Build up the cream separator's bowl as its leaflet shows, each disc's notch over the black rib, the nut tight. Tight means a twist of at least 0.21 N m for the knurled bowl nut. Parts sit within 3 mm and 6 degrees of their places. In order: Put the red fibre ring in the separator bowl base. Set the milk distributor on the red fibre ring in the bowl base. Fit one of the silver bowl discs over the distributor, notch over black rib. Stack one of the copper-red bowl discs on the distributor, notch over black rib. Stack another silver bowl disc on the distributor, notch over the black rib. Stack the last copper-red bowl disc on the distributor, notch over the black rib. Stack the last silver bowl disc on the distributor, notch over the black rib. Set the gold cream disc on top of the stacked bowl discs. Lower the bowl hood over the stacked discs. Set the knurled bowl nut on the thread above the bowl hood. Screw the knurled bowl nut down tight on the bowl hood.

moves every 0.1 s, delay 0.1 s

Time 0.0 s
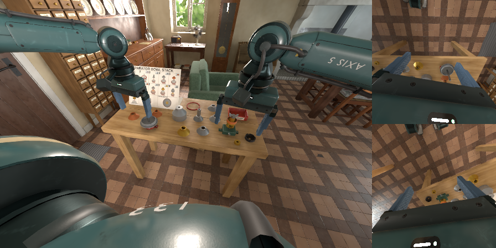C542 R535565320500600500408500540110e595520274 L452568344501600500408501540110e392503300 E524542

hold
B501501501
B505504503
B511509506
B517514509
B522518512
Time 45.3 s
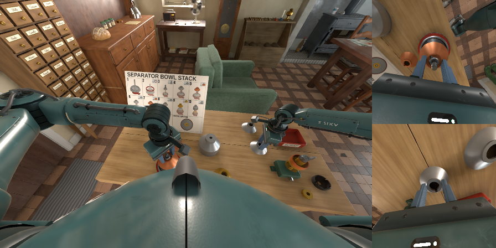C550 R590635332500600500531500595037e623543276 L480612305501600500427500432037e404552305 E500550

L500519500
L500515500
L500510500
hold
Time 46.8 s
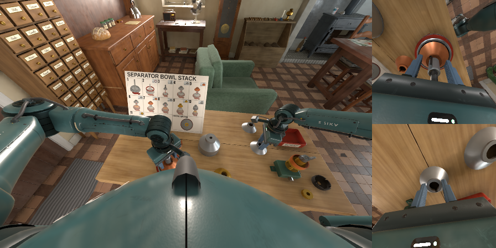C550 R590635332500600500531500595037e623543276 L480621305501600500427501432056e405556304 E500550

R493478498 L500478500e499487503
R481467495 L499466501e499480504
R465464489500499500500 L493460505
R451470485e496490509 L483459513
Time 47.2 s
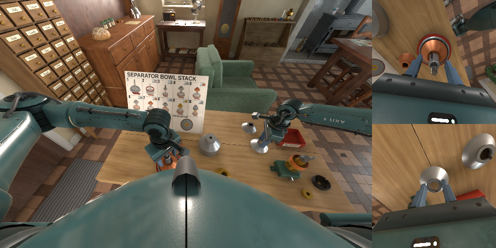C550 R586626331500600500531500595037e624540274 L480613305501600500427501432056e404551305 E500550

R442477482e491490518 L471470522500500500503
R438480482500499501500 L460487531
R438481482 L454501536
R438482481 L452505538
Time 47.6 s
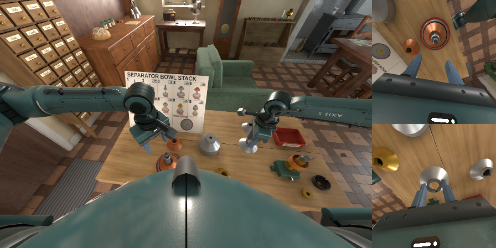C550 R564616324500600500530500595037e620536280 L469601313501600501427501432059e394543300 E500550

R438482481 L452506538
R438481481500499500500e464491538 L452506537500500501500
R438481482e456490539 L452506537
R438481481e451491537 L452506538
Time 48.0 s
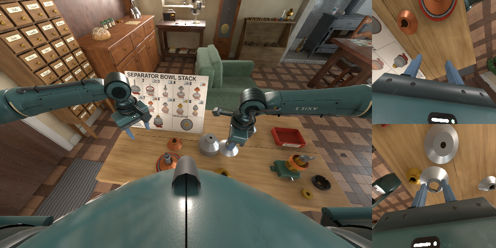C550 R538608316500600500529500596037e608534295 L449603329501600500427501432059e384543291 E500550

R438481481e448493533 L452506537
R438481481500499501500e443492529 L454506535
R440481482e443491523 L462504529
R442482482 L474502521
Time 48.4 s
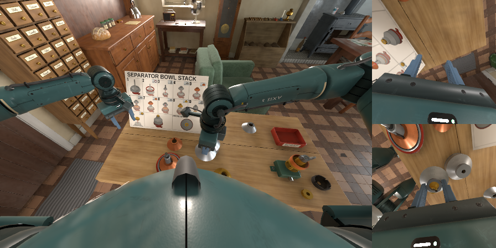C550 R512600308500600501528499596037e586530309 L429606344501600500427500432059e381543287 E500550

R451485484 L486502512
R465489489500499501500 L495500505
R481494494
L501500500
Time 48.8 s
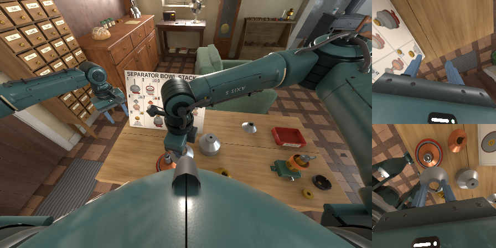C550 R492593301500600501527499596037e566527314 L421606350501600500427501432059e381543287 E500550

L500500500
hold
hold
R500500500
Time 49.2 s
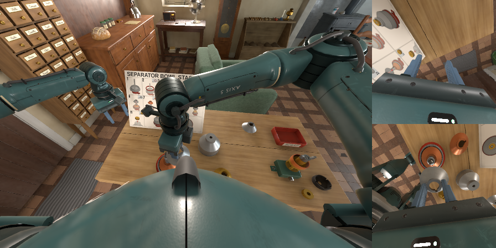C550 R490592300500600501527500596037e564527315 L421605350500600501427501432059e381543287 E500550

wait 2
R495501502
R489501504
R480502506499500499500
R475504507
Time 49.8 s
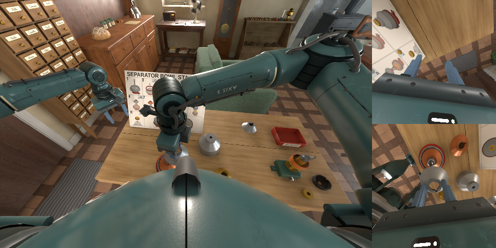C550 R488592301500600500527500596037e562527315 L421605350500600501427501432059e381543287 E500550

R477513507500501500500
R484522505
R493528502
R498530501
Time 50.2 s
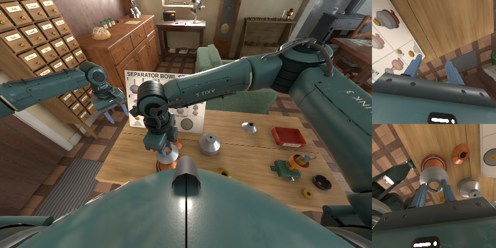C550 R479598304500600500528500596037e553530315 L421605350500600501427501432059e381543287 E500550

R500527500
R500522500
R500519500
R500518500
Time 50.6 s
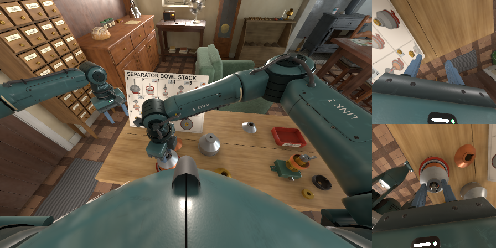C550 R479609304500600500528500596037e551537315 L421605350500600501427501432059e381543287 E500550

R500518500
R500517500
R500513500
R500508500
